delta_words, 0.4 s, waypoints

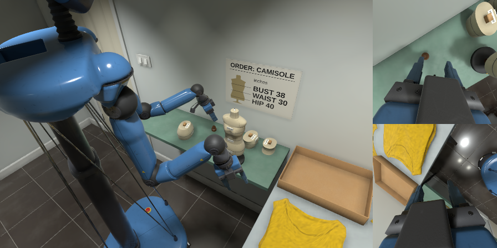R 126 755 563, 37 93 -5, -93 36 -11, 62. L 85 833 1131, 40 91 9, 20 1 -98, 55. Base. Camera 1778, -6 61 79, 99 10 0

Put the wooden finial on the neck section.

R right 0 L left 9 down 96 away 33 ccw 9 tipright 1 B500500500
